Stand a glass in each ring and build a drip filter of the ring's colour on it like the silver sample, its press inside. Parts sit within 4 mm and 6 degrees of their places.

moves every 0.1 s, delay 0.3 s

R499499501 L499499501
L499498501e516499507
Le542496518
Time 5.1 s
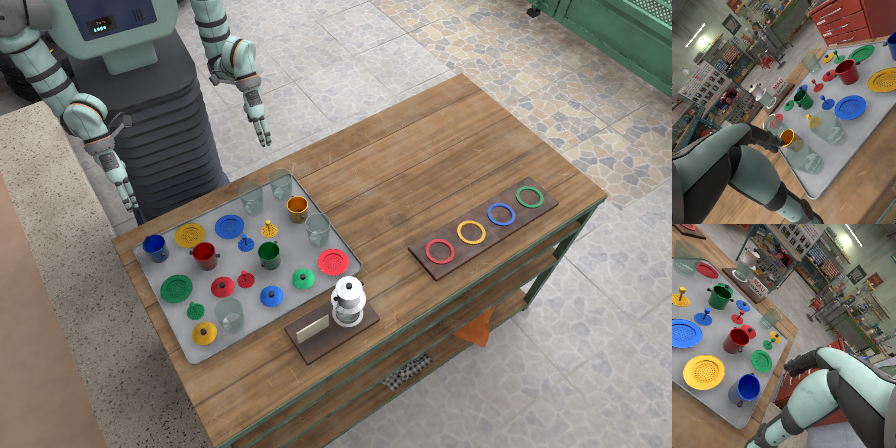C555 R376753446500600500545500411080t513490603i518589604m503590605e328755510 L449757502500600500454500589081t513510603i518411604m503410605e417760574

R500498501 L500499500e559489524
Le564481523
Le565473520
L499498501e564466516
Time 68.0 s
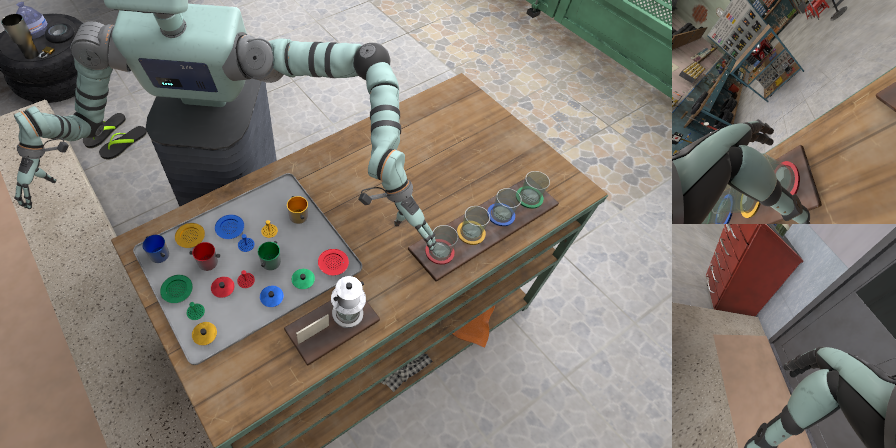C555 R294795479500600500456500410080t513490603i518589604m503590605e306801554 L542773429498600502424497564081t504499605i518390590m503394602e524712517

L433502492500508501500
L434502492500509501500e491512476
L434502492501509501500e488512471
L434502492501509501500
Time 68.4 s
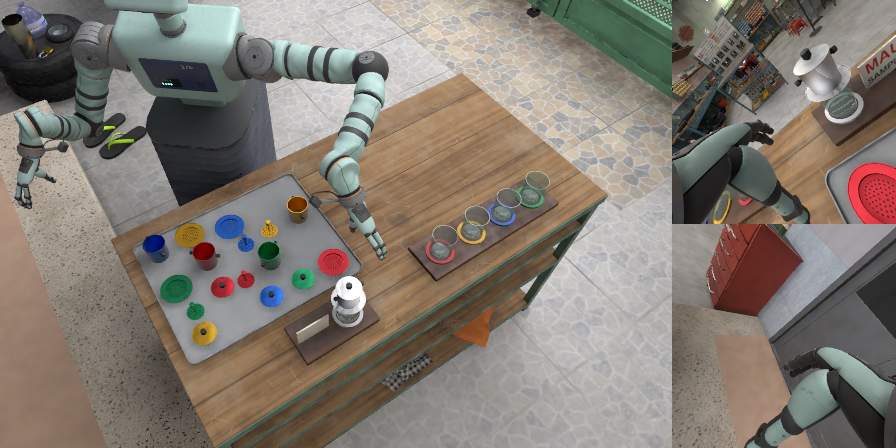C555 R294795479500600500456500410080t513490603i518589604m503590605e306801554 L513775425499600502432498574081t504499605i518390590m503394602e523715512

L435502492500509500500
L435502492500509500500
L435502492500508501500
L435502492500508501500
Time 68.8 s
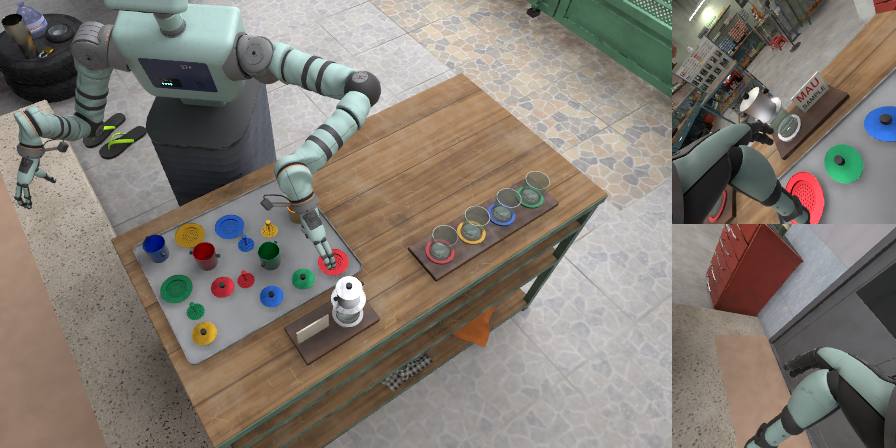C555 R294795479500600500456500410080t513490603i518589604m503590605e306801554 L484777421499600503443497582081t504499605i518390590m503394602e518720501

L435502492500509500500
L435502492499509500500
L435502492499509501500
L436502492500508501500
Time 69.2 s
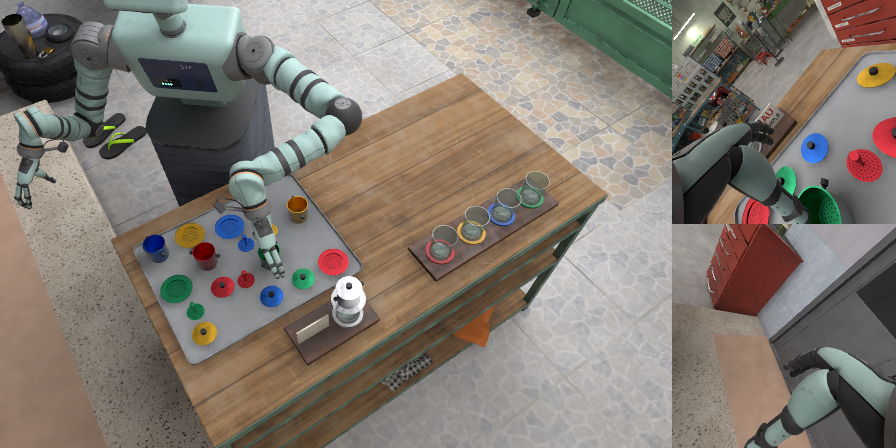C555 R294795479500600500456500410080t513490603i518589604m503590605e306801554 L456778417499600504454496589081t504499605i518390590m503394602e506727485

L436502492500508500500
L437506493499509500500
L441513493499508501500
L450521494499507501500
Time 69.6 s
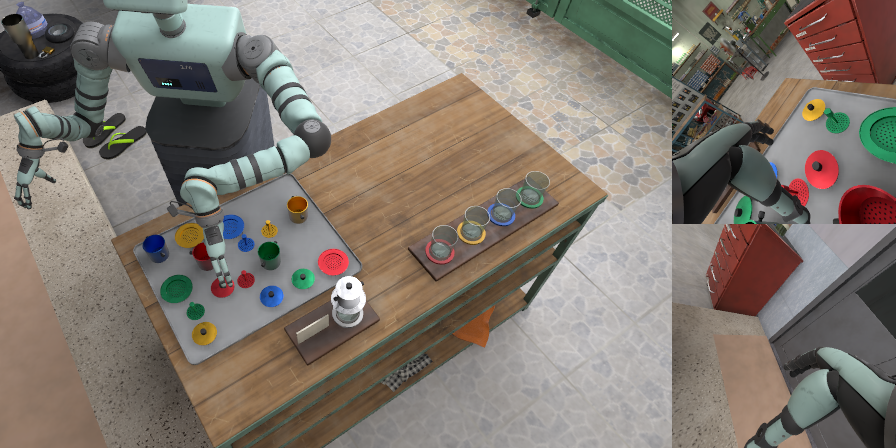C555 R294795479500600500456500410080t513490603i518589604m503590605e306801554 L427780412499600504466496594081t504499605i518390590m503394602e487733472

L462527496499505501500e464516496
L476525497499503501500e476513499
L489516499499502501500
L498508500
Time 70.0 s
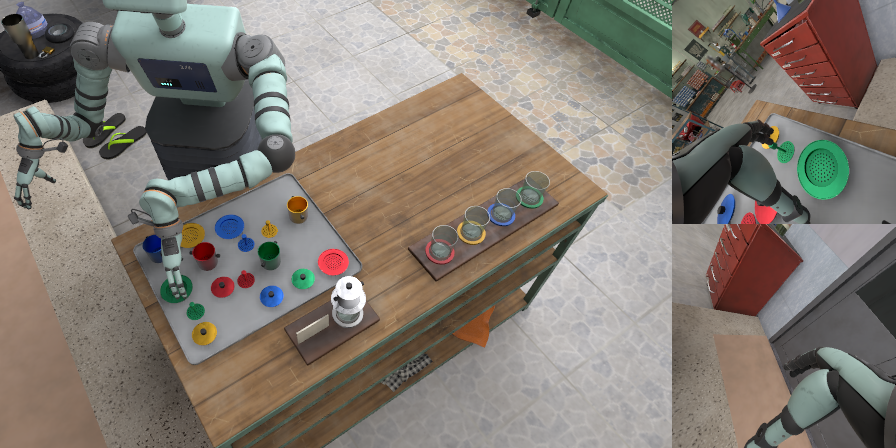C555 R294795479500600500456500410080t513490603i518589604m503590605e306801554 L402787409500600504477496597081t504499605i518390590m503394602e466738465

hold
hold
hold
hold
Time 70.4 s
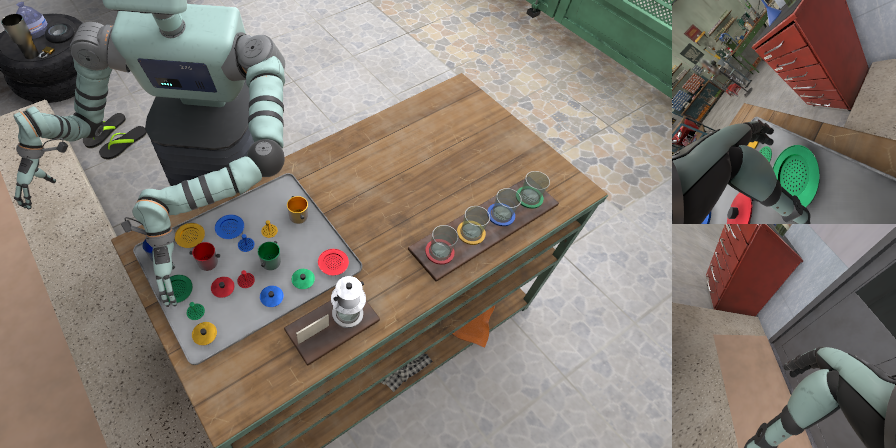C555 R294795479500600500456500410080t513490603i518589604m503590605e306801554 L397794408500600504479496598081t504499605i518390590m503394602e459742465

hold
L502499501
hold
L502499501
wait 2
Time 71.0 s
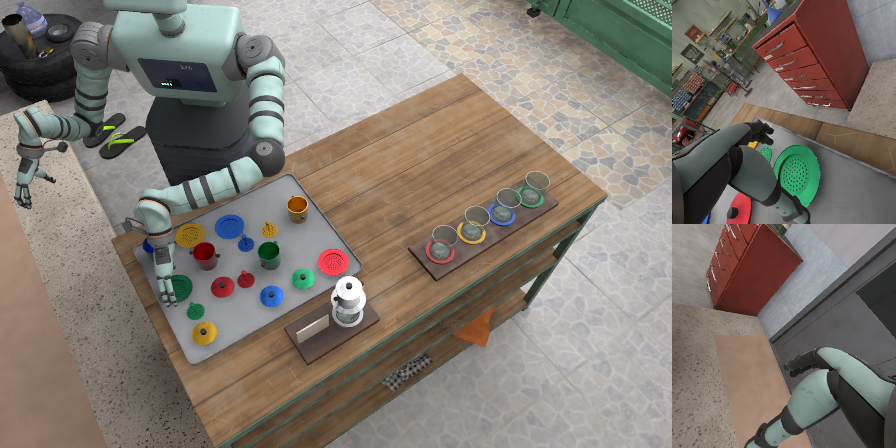C555 R294795479500600500456500410080t513490603i518589604m503590605e306801554 L398794408499600504479496598081t504499605i518390590m503394602e460742465

hold
L500500501
L500503501
L500507501
L500510501
L500509501
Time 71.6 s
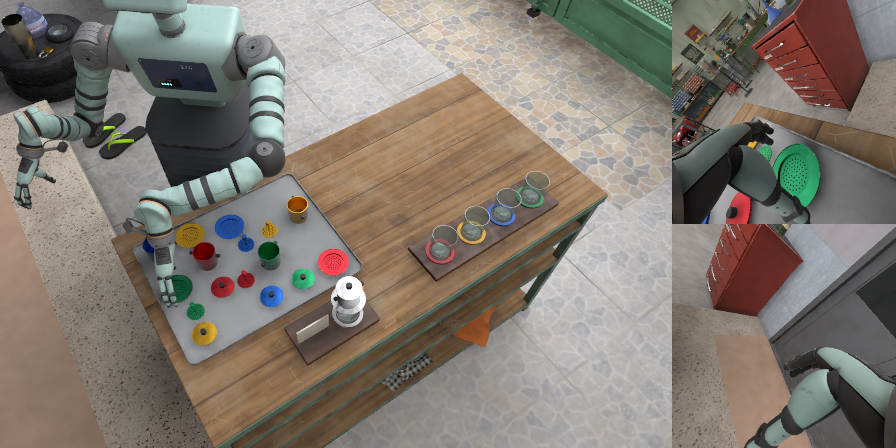C555 R294795479500600500456500410080t513490603i518589604m503590605e306801554 L398795408499600503479496598081t504499605i518390590m503394602e460743465

L501506501
hold
hold
hold
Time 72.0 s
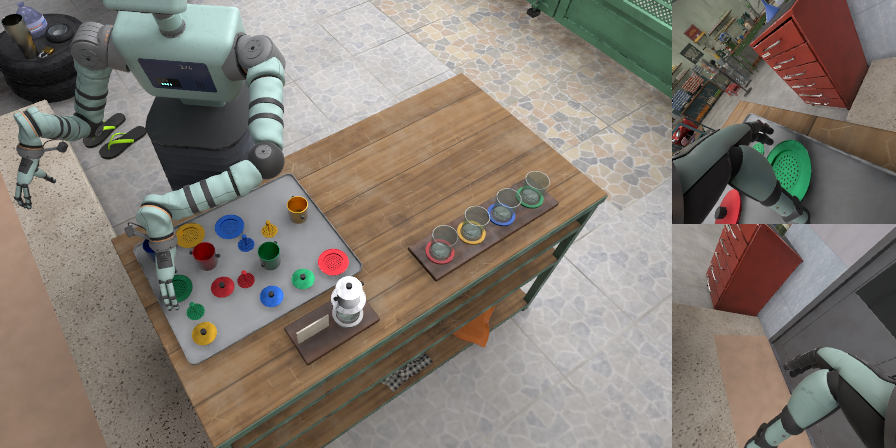C555 R294795479500600500456500410080t513490603i518589604m503590605e306801554 L398799408499600504479496598081t504499605i518390590m503394602e459745465

Lt499501500m500505502
hold
Lt500492501m500505502
Lt501490502m500505502
Lt501490501m500505502
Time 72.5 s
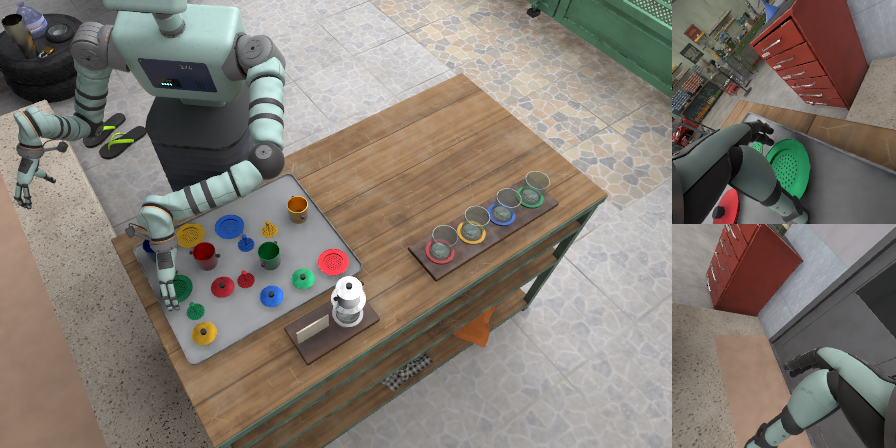C555 R294795479500600500456500410080t513490603i518589604m503590605e306801554 L398800408499600504479496598081t504499605i518390590m503396603e459745466

Lt501490501m500505502
Lt501490501m499505502
Lt500491501
Lt500493500m500506502
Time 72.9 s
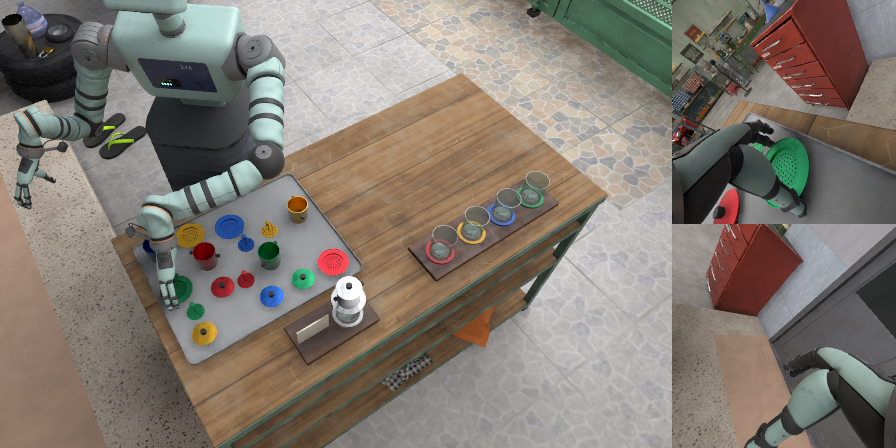C555 R294795479500600500456500410080t513490603i518589604m503590605e306801554 L398800408499600503479497598081t504491606i518390590m503400604e459745466

Lm500507502
hold
Lt499494500
hold
L500498501
L500496501
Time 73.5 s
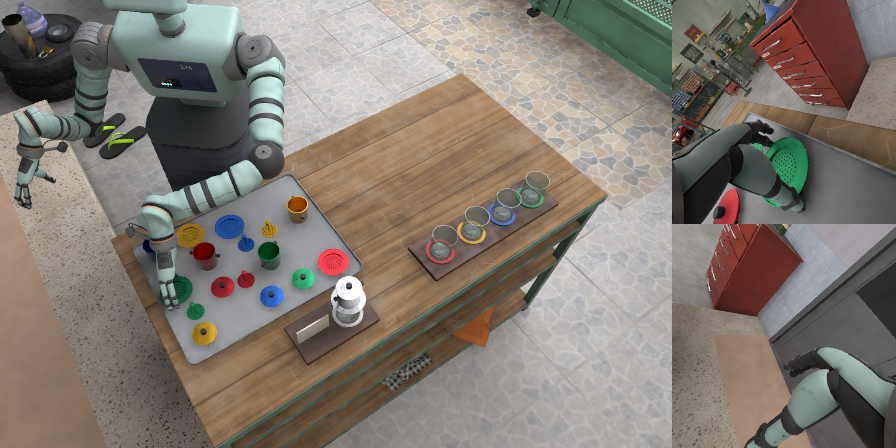C555 R294795479500600500456500410080t513490603i518589604m503590605e306801554 L398800408499600503479497598081t504488606i518390590m503399604e459745466

L501491501
L501485501
L501477502
L501470502
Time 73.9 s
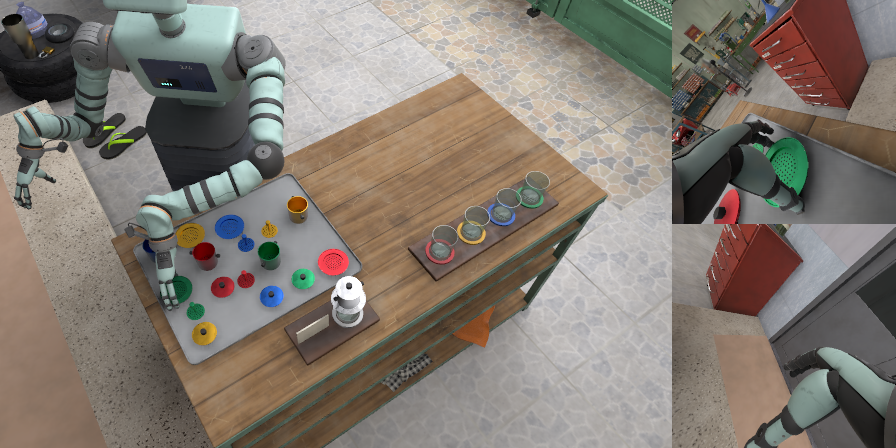C555 R294795479500600500456500410080t513490603i518589604m503590605e306801554 L398799408499600503479496598081t503489606i518390590m503400604e459745466

L500467501
L500468501
L500476501
L501486501
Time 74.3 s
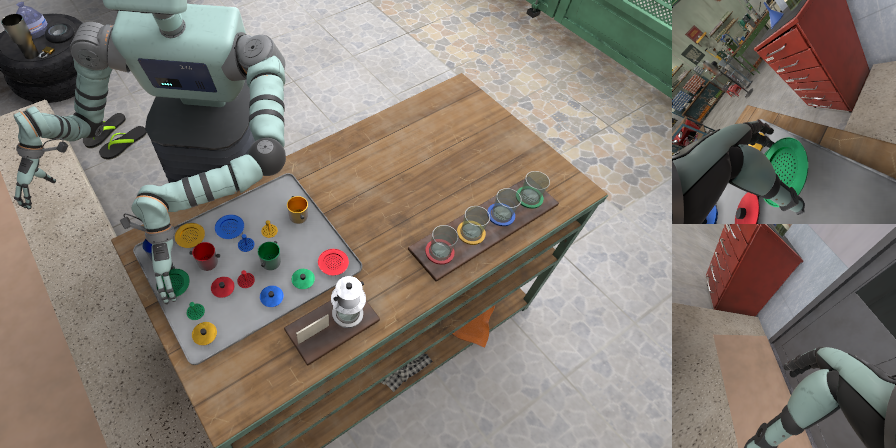C555 R294795479500600500456500410080t513490603i518589604m503590605e306801554 L398789408499600503479497598081t503489606i518390590m503400604e460741465

L501493501
hold
hold
hold
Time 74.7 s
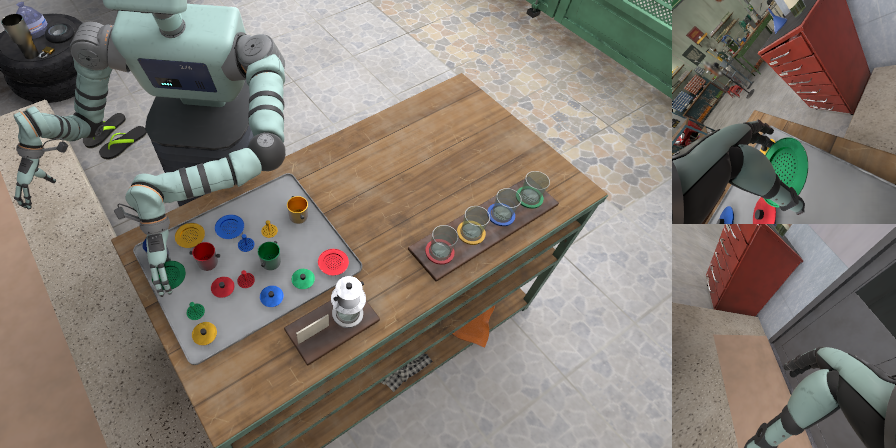C555 R294795479500600500456500410080t513490603i518589604m503590605e306801554 L398780408499600503479497598081t503489606i518390590m503400604e460736464

B496505500
B488515500
B479525500
B472533500
B466540500
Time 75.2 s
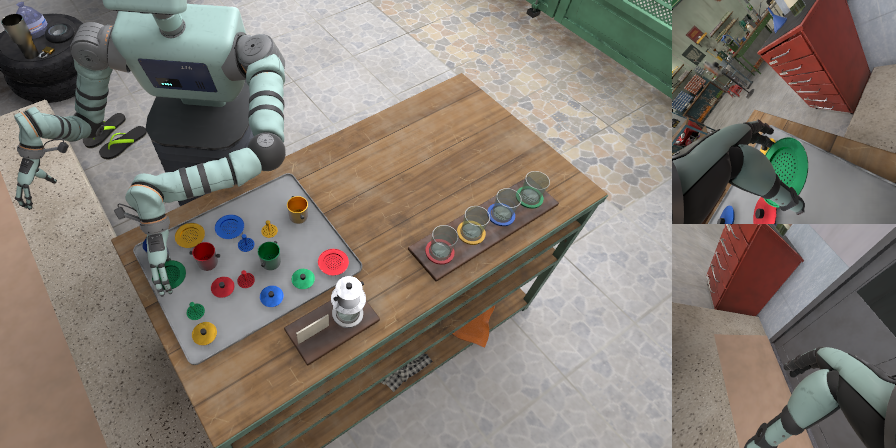C555 R295796479501600501456501410080t513490603i518589604m503590605e306801554 L398781409500600504479496598081t503489606i518390590m503400604e461736465

B462545500
B461547500
B462546500
B465542500
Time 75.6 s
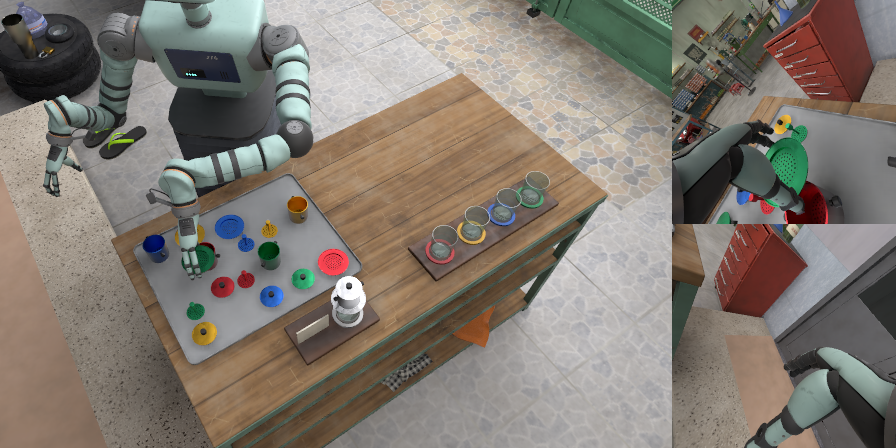C555 R313795491500600500456500410080t513490603i518589604m503590605e322801564 L417780421499600503479496598081t503489606i518390590m503400604e477735475

B469537501
B475530501
B483520500
B491510500
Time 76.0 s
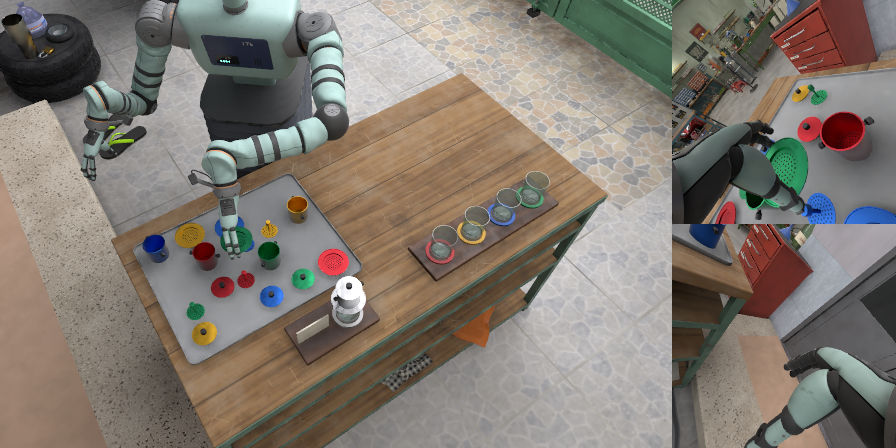C555 R335795505500600500456500410080t513490603i518589604m503590605e343801578 L438780435499600503479496598081t503489606i518390590m503400604e498736489

hold
hold
hold
L502497502
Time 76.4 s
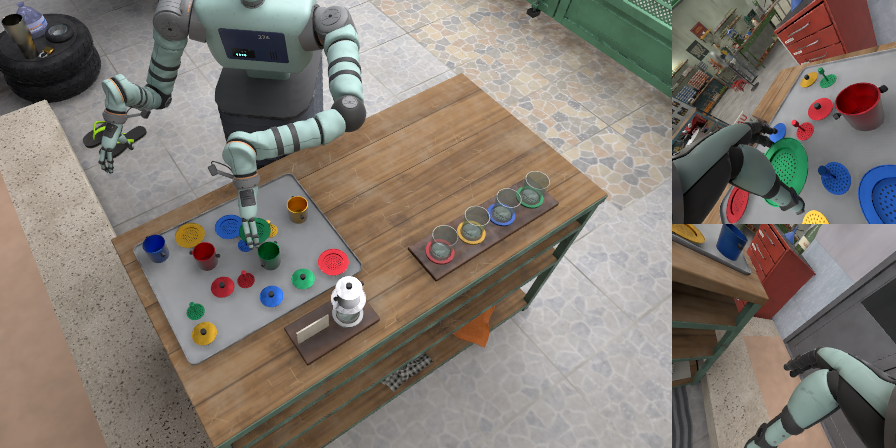C555 R343795510500600500456500410080t513490603i518589604m503590605e354801585 L447780440499600503479496598081t503489606i518390590m503400604e508736496

hold
hold
hold
L502496501
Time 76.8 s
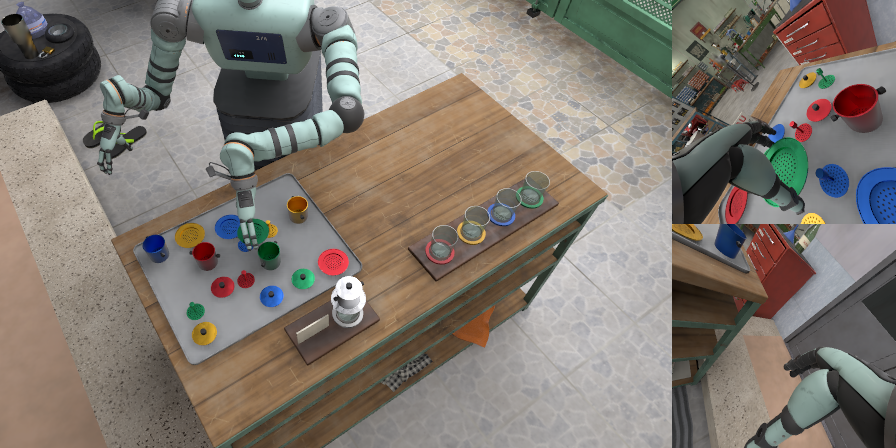C555 R342795510500600500456500410080t513490603i518589604m503590605e354801585 L446780440499600504479496598081t503489606i518390590m503400604e509736496

L507493502500499500500
L521491505500497500500
L536490508500495500500
L551491511500493500500
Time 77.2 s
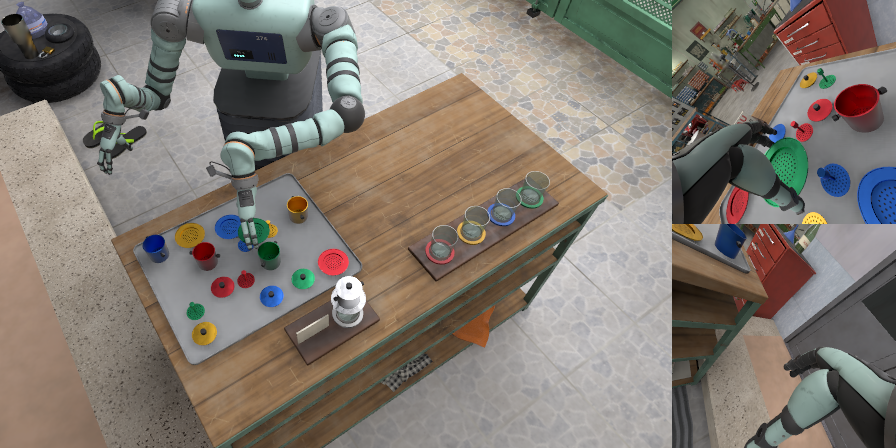C555 R342795510500600500456500410080t513490603i518589604m503590605e354801585 L446779440499600504478496598081t503489606i518390590m503400604e509735496

L560494512500491500500
L564495513501491500500
L565495513501491500500
L565496514501490499500
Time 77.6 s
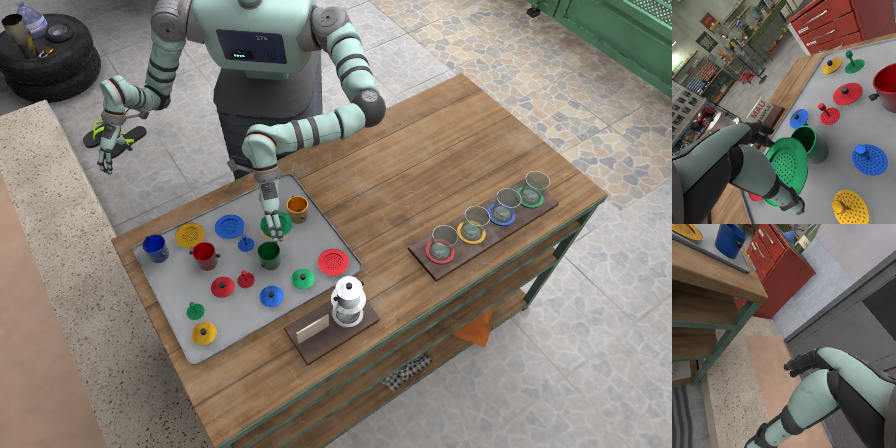C555 R342795510500600500456500410080t513490603i518589604m503590605e354801585 L464776443499600503470497595081t503489606i518390590m503400604e522733498

L565496514501490499500
L565495513501490500500
L565495513500491500500
L565496513500491499500
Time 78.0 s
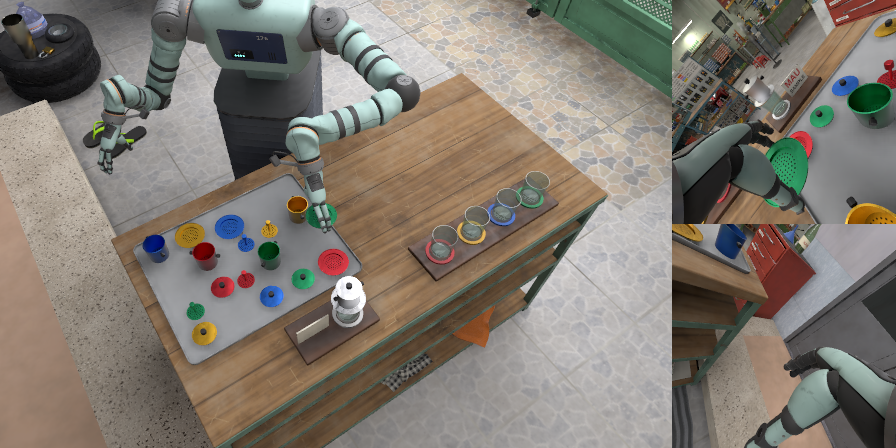C555 R342795510500600500456500410080t513490603i518589604m503590605e354801585 L492775449498600503457497590081t503489606i518390590m503400604e544730508

L564496513501490499500
L563495514501490499500
L563495514500491499500
L564495513500491500500
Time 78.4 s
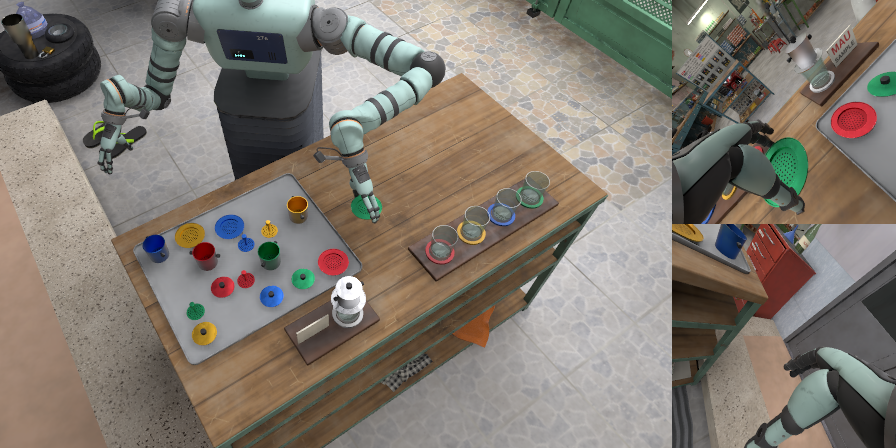C555 R342795510500600500456500410080t513490603i518589604m503590605e354801585 L520774454498600502445497583081t503489606i518390590m503400604e560724524

L563495513500490500500
L563495513500490499500
L564495513500491499500
L563495513500491500500
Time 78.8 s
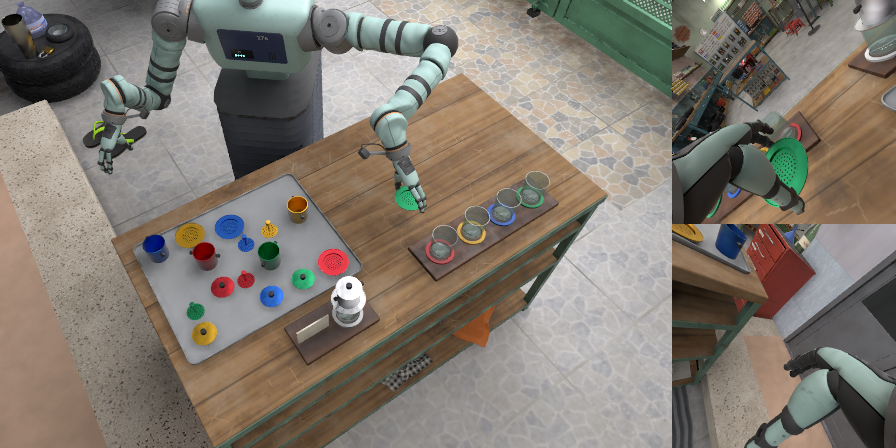C555 R342795510500600500456500410080t513490603i518589604m503590605e354801585 L549772460497600502433496574081t503489606i518390590m503400604e569716540

L562495514500490500500
L563495514500490499500
L563495513500491499500
L563495513500491499500
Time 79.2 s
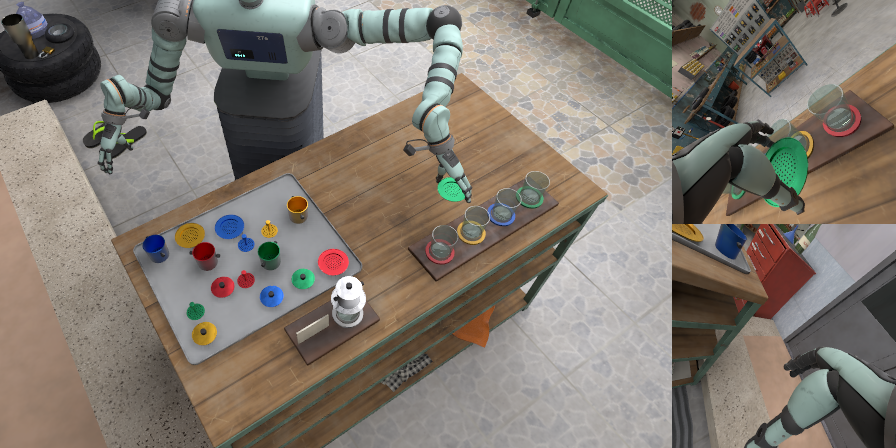C555 R343795510500600500456500410080t513490603i518589604m503590605e354801585 L577771465496600502423496564081t503489606i518390590m503400604e572709551

L563495514500490499500
L562496514500491499500
L560497513500491499500
L552499511500492499500
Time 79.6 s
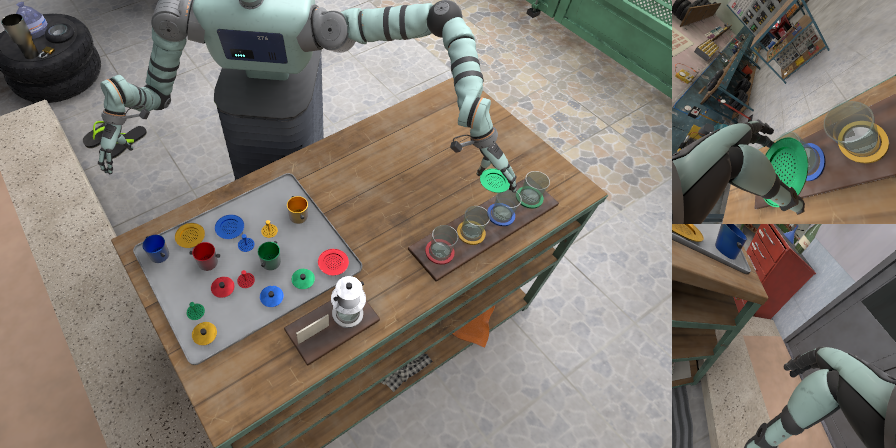C555 R343795510500600500456500410080t513490603i518589604m503590605e354801585 L605770471496600502415496552081t503489606i518390590m503400604e572708554

L540502508500494499500
L523503505500496499500
L509503503
hold
